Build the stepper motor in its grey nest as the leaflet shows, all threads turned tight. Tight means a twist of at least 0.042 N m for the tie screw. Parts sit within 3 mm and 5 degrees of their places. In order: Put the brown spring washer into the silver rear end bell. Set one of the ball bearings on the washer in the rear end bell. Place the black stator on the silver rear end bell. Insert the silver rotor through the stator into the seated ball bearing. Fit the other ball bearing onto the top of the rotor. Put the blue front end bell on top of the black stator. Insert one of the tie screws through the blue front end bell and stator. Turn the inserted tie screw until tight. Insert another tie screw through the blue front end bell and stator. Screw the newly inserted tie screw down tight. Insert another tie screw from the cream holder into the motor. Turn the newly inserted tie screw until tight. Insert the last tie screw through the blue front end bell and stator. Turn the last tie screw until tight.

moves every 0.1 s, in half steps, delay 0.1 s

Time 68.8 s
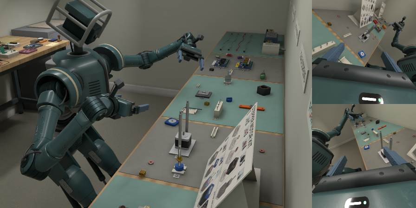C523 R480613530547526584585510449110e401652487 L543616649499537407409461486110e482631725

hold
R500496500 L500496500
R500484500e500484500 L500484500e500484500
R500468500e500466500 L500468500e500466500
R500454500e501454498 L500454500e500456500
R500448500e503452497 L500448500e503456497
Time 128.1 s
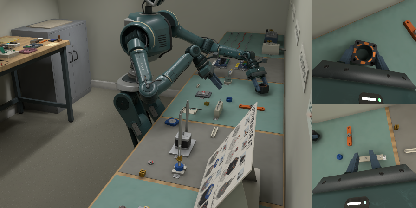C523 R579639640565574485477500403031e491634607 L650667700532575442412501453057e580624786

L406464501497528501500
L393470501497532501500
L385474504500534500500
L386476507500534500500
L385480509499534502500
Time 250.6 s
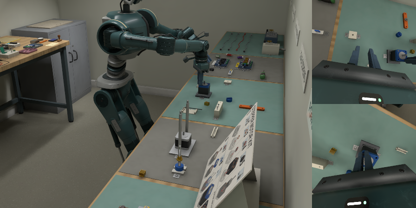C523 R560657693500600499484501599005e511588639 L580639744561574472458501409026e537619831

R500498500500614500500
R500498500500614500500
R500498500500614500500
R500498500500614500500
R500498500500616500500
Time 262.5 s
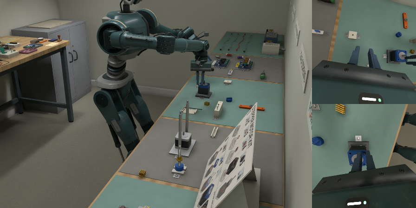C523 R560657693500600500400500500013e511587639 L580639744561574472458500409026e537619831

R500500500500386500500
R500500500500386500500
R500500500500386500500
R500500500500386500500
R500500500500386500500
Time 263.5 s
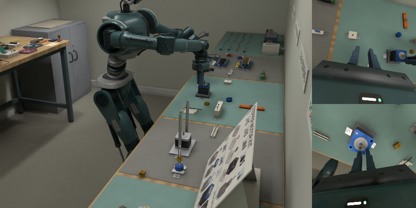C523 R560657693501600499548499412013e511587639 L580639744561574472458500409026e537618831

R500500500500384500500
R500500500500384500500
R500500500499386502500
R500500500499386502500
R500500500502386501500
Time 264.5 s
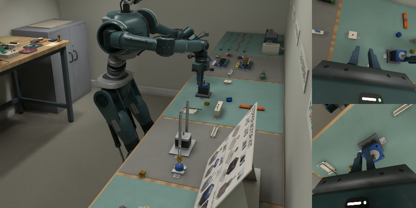C523 R560657693500600500553500585013e510589638 L580639744561574472458500409026e537618831

R500500500500386500500
R500500500500386500500
R500500500500386500500
R500500500500392500500
R500502500500432500500
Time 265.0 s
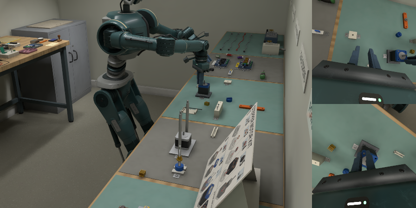C523 R560657693500600500454500589013e510588638 L580639744561574472458501409026e537619831

R500502500500474500500
R500502500
hold
hold
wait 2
R500502500500500500487
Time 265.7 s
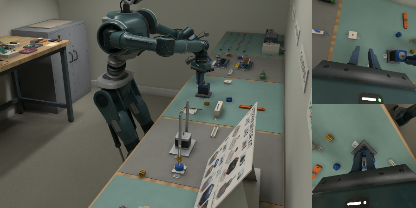C523 R560657693500600500437500578013e510589638 L580639744561574472458500409026e537619831

hold
hold
hold
R501500498498508499500
R501500498498546499500
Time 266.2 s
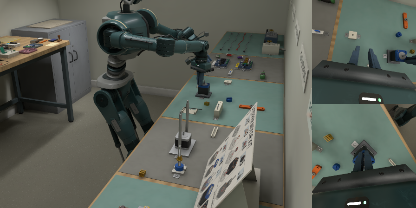C523 R560657693500600500437500578005e510589638 L580639744561574472458500409026e537619831

R501500498500588500500
R500500500500610500500
R500500500500614500500e502490501
R500500500500614500500
R500500500500614500500
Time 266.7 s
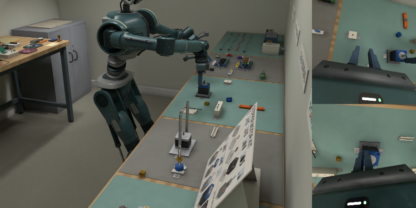C523 R560657693500600500515500599005e510588638 L580639744561574472458500409026e537619831

R500500500500614500500
R500500500500616500500
R500500500500616500500
R500500500500614500500
R500500500500614500500
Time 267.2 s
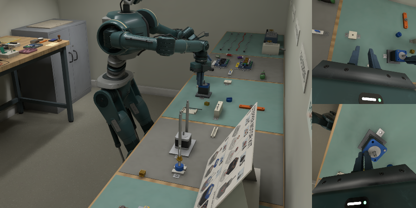C523 R560657693500600500593500536005e510588638 L580639744561574472458501409026e537619831

R500500500500614500500
R500500500498614499500
R500500500498614499500
R500500500500614500500
R500500500501614498500
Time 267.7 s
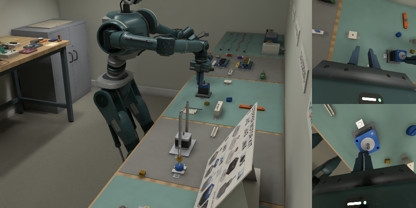C523 R560657693500600499579499439005e511588639 L580639744561574472458500409026e537619831

R500500500500616500500e502494501
R500500500500614500500
R500500500500614500500
R501500498498614499500
R501500498500616500500
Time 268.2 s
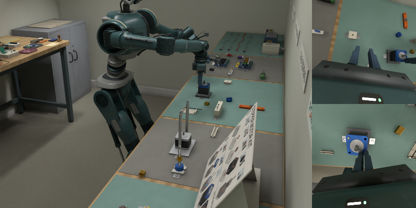C523 R559657693500600500487500401005e510588638 L580639744561574472458500409026e537618831

R501500498500614500500
R501500498500614500500
R501500498498614499500
R501498498498616499500
R501498498500616500500e499490502
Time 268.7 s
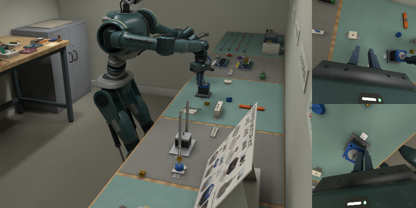C523 R560657693501600500408500461005e510588638 L580639744561574472458500409026e537618831

R500498500500616500500
R500498500500606500500
R502500501500568500500
R502500501500526500510
R500500500500504500508
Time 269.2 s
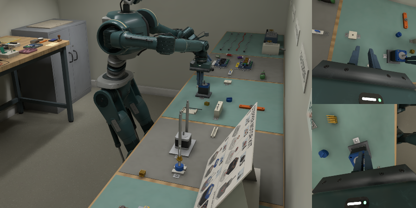C523 R560657693500600500409500541005e511587639 L580639744561574472458501409026e537618831

R500500500500500500500
hold
hold
hold
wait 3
R499500502500494500500
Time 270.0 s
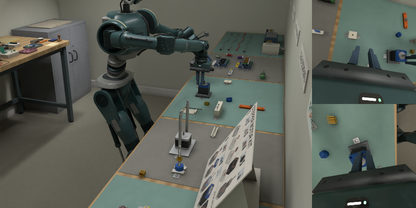C523 R560657693500600500409500541013e511587639 L580639744561574472458501409026e537618831

R499500502500468500500
R500500500500438500500
R500500500500420500500
R500500500500422500500
R500500500500450500500
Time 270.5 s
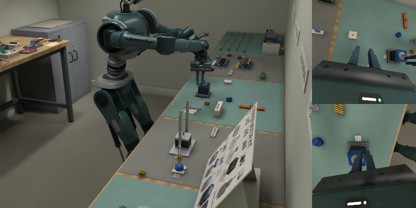C523 R560657693500600500400500504013e511587639 L580639744561574472458500409026e537618831

hold
hold
R500500500500500500487
hold
hold
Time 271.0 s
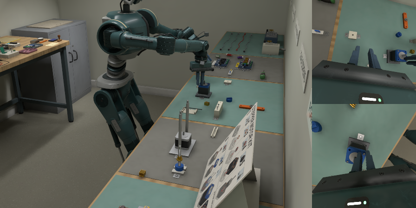C523 R560657693500600500402500482008e511587639 L580639744561574472458500409026e537618831

hold
hold
hold
R500500500500534500500
R500500500500568500500
R500500500500582500500
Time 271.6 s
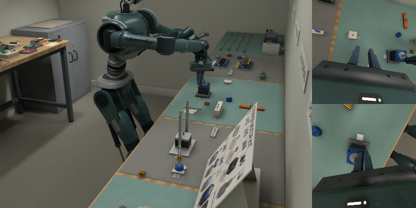C523 R560657693500600499400500498005e511587639 L580639744561574472458500409026e537618831

R500500500500576500500
R500500500500550500500
R500500500500520500510
R500500500500504500508
hold
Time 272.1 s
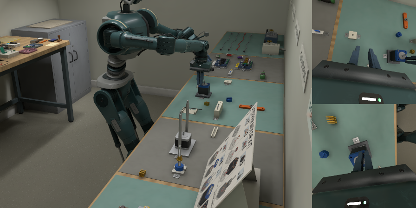C523 R560657693500600499409501542010e511587639 L580639744561574472458501409026e537618831

hold
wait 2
R500492500500478500505
R501484498500458500500
R502472490500450500500
R505464478500448500500
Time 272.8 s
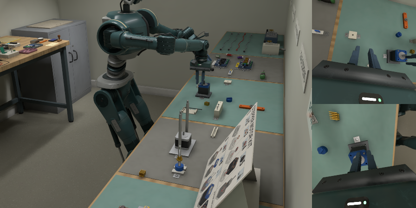C523 R560656693500600499404501528018e511587639 L580639744561574472458500409026e537618831

R510468456500448500500
R516480437500450500500
R519492421500450500500
R521498416500450500500
R522500414500448500500
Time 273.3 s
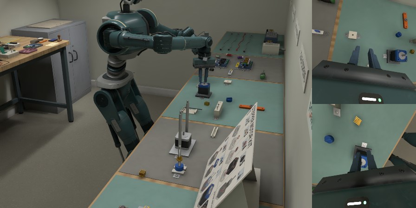C523 R563649680501600499402501482018e506584632 L580639744561574472458500409026e537618831

R522500414500448500500
R520500413500448500500
R520500413500450500500
R522500414500450500500
R522502414500448500500
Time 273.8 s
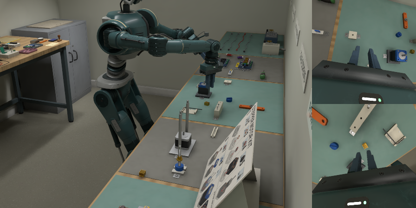C523 R569649657500600500420500440018e501586626 L580639744561574472458500409026e537618831

R522502414498448499500
R521504417498448499500
R518514429500448500500
R513524445500452500500
R509534469501470498500
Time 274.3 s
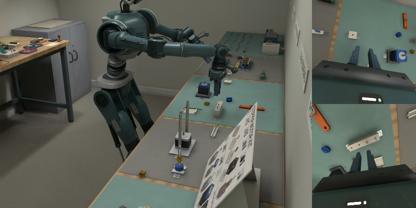C523 R575650636500600499456500410018e501588626 L580639744561574472458501409026e537618831

R506534487
R502526496498498499500
R501514498
R500506500
hold
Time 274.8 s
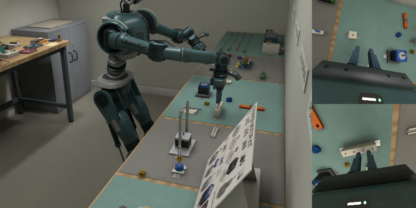C523 R576657631500600499469499405018e502592627 L580639744561574472458501409026e537618831

hold
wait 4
R502502501
R501504503
R503508503
R501510503501500498500
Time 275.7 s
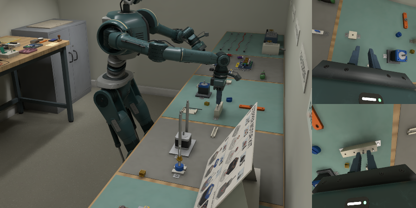C523 R576658631501600499468499405018e502592627 L580639744561574472458500409026e537618831

R501510503
R500508500
R500506500
R500504500
hold
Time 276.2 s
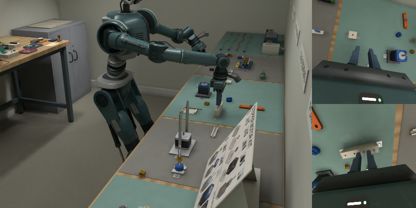C523 R576660632501600499469500405018e502593627 L580639744561574472458500409026e537618831

R500502500500500500482
hold
R500500500
hold
hold
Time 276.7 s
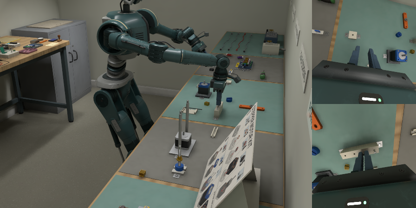C523 R576660632501600499469500405005e502593627 L580639744561574472458500409026e537618831

hold
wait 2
R500492500500456500500
R500482500500412500500
R500462500500392500500
R500442500500390500500
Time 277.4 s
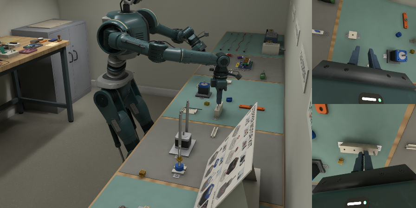C523 R576658632501600500508499400005e502592627 L580639744561574472458501409026e537618831

R499424502500390500500e497458497 Le500500500
R498418504500390500500
R497426516500390500500
R495442533500390500500
R494466554500390500500
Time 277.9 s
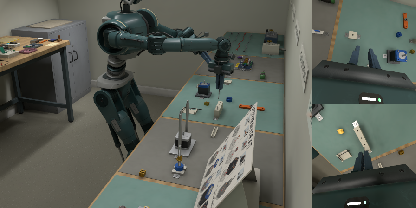C523 R576639634501600500588499453005e501583626 L580639744561574472458501409026e537618831

R493484571500390500500
R492496584500390500500
R490498587500392500500
R490500589500392500500
R491500590500390500500
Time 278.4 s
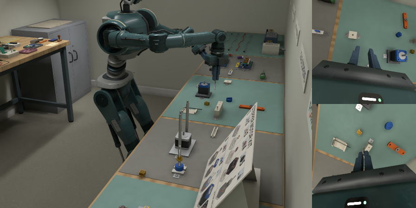C523 R573635654501600500587500549005e502581628 L580639744561574472458501409026e537618831

R491500590500390500500
R490500587500392500500
R490500587500392500500
R491502586500390500500e527498538
R493510576500390500500e521500533
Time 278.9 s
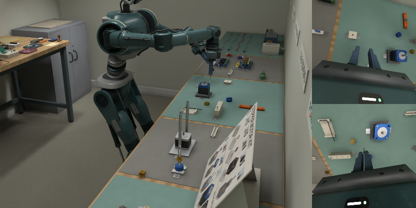C523 R571636678501600499506501600005e508582635 L580639744561574472458501409026e537618831

R493520560500398500500
R497530538500436500500
R499532517500476500500
R500526504
R500514500
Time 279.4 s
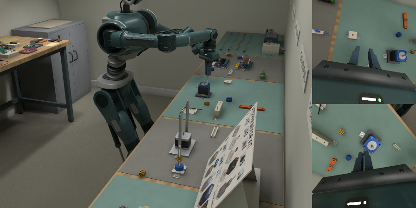C523 R570642689501600499449501586005e512584641 L580639744561574472458501409026e537619831

R500506500500500500500
hold
hold
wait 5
R499500502499500502500
R499502502
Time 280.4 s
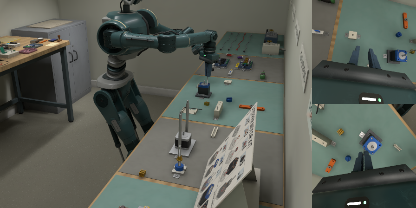C523 R570643689501600499449501586005e512585641 L580639744561574472458500409026e537619831

R501502503497500501500
R501504503
R499504502
R500508500
R501510498
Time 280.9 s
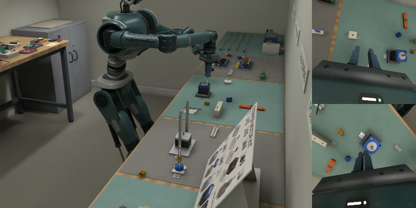C523 R570644690500600498449502586005e513585642 L580639744561574472458500409026e537619831

R500516500
R500520500
R500524500
R500526500
R500526500
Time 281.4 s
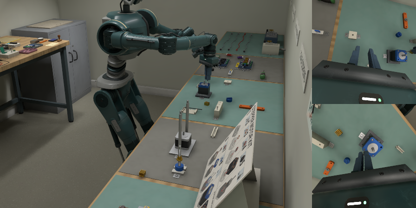C523 R570649689500600498449502586005e513588642 L580639744561574472458501409026e537619831

R500526500
R500524500
R500522500
R500518500
R500514500
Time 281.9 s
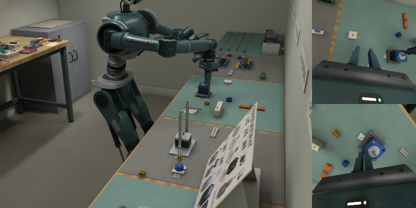C523 R570655689500600498449502586005e513591643 L580639744561574472458501409026e537619831

R500508500
R500504500
R501502498
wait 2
R500500500501500498500
R500500500503508499500
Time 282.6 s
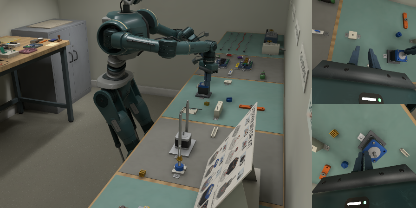C523 R570657690500600498449501586005e513592643 L580639744561574472458500409026e537619831

R501500498503546499500
R501500498500588500500
R501500498500610500500
R501500498500614500500
R501500498498614499500
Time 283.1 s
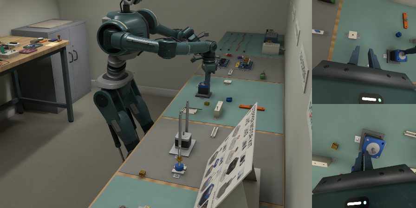C523 R570657690500600500499500600005e513593642 L580639744561574472458500409026e537619831

R501500498498614499500
R501500498498616499500
R501500498500616500500
R501500498500614500500
R501500498500614500500
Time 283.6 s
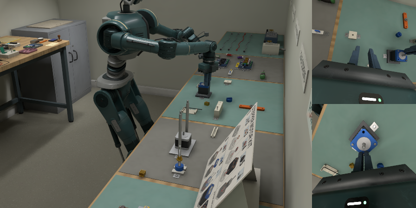C523 R570657690500600500586500551005e512593642 L580639744561574472458500409026e537619831

R501500498498614499500
R501500498498614499500
R499500497498614499500
R499500497500614500500e502496501
R499500497500614500500
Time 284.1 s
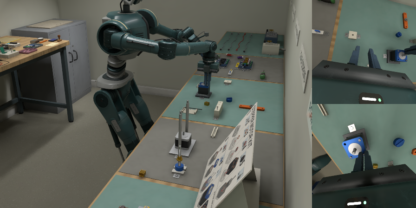C523 R570657690501600500588499452005e512594642 L580639744561574472458500409026e537619831

R499500497500614500500
R499500497500616500500
R499498497497616501500
R499498497497614501500
R499498497499614502500
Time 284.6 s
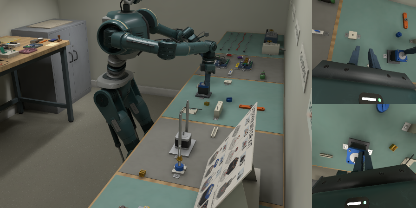C523 R570657690501600500503500400005e512594642 L580639744561574472458500409026e537618831

R499498497500614500500
R499498497500614500500
R498498499498614499500
R498498499497616501500
R498498499499616502500
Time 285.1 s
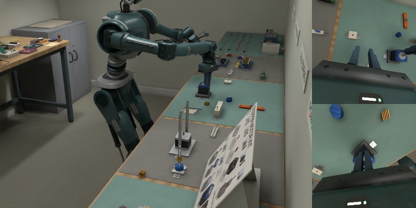C523 R570657690501600500416501446005e512594642 L580639744561574472458500409026e537618831

R499498497500614500500
R501498498500614500500
R501498498500608500500
R501498498500568500500
R501498498500526500510
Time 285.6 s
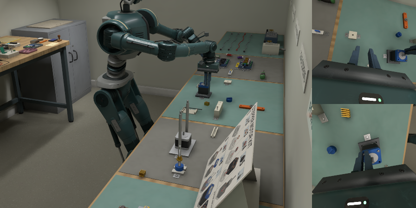C523 R570657690501600500410501544005e512595642 L580639744561574472458500409026e537618831

R501498498500504500508
hold
hold
hold
hold
R499498502498500499500
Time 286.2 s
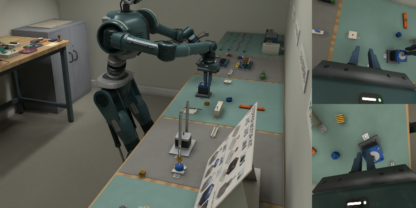C523 R570657689501600500416501554013e512596642 L580639744561574472458500409026e537618831

R498496504498492499500
R498498504500454500500
R499500502499412502500
R500500500499392502500
R502500501500386500500
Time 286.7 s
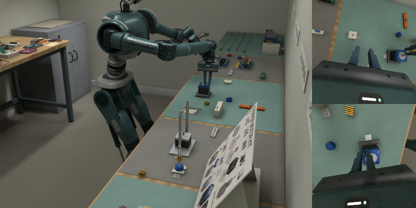C523 R570656690500600499401501515013e512595642 L580639744561574472458501409026e537618831

R500500500500386500500
R500500500500386500500
R500500500502386501500
R500500500501386503500
R500500500500386500500
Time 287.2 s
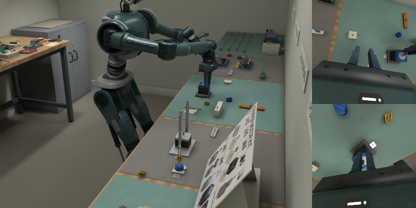C523 R570656690500600499437500423013e512594642 L580639744561574472458500409026e537618831

R499500502500386500500
R500500500500386500500
R500500500500386500500
R500500500500384500500
R500500500500384500500
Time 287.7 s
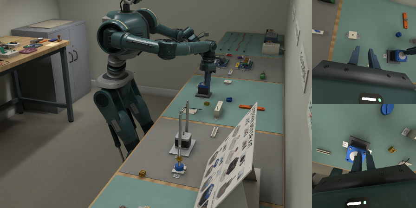C523 R570656690501600499534499406013e512594642 L580639744561574472458500409026e537618831

R500500500500386500500
R500500500499386502500
R500500500499386502500
R500500500502386501500
R500500500502386501500
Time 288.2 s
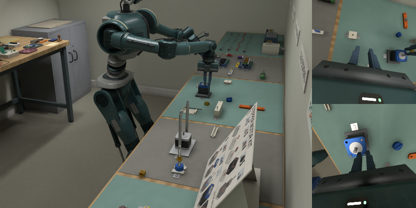C523 R570656690501600499598499482013e513593643 L580639744561574472458500409026e537618831

R500500500500386500500
R500500500500386500500
R500500500499386502500
R501500498499386502500
R500500500500384500500
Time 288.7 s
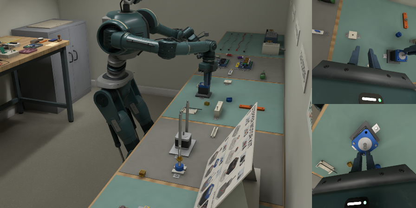C523 R570656690500600499565501576013e513593642 L580639744561574472458501409026e537618831

R500500500500386500500
R500500500500386500500
R500500500499386502500
R500500500499394502500
R500502500500432500500
